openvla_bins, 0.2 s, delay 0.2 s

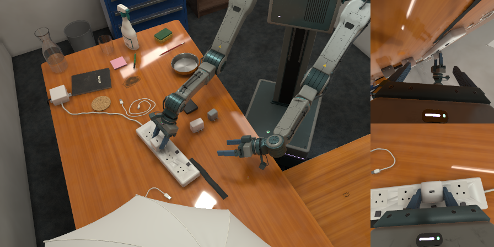R -118 81 1487, -37 78 50, -58 -62 53, 52. L 166 100 1410, -89 6 45, -42 31 -86, 110. Camera 1282, -9 -60 -79

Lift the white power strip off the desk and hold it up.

128 128 128 128 128 128 168 128 128 128 128 128 128 255
